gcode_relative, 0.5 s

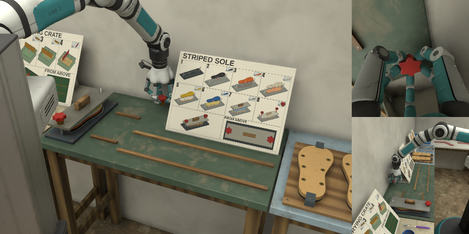R 667 -359 61, 11 -4 -99, -9 -100 3, 40, tips 0 -27 146, 26 -9 146, 17 23 146, -17 23 146, -26 -9 146. Base. Camera -644 -378 767, 85 -3 -52, -2 -100 1

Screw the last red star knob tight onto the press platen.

G91 G1 X18.0 Y91.3 Z60.4 A0.3 B-0.2 C8.5 S24.9
